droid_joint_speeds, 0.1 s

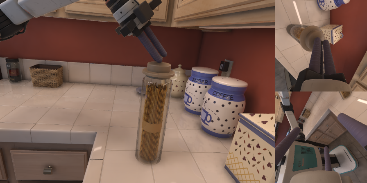R joints 156 69 45 127 8 -52 133, 433 -71 287, 1 94 -34, 100 -3 -5, 116. L joints 151 54 53 94 71 85 107, 696 369 340, 67 9 -74, 73 10 67, 11. Torso joints 676. Camera 603 -97 402, 9 94 -34, 99 -6 8

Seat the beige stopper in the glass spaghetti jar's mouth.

[0.00, 0.00, 0.00, 0.00, 0.00, 0.00, 0.00, 0.00, -0.05, 0.00, 0.00, 0.00, -0.01, -0.05, 0.03, 1.00, 0.000]
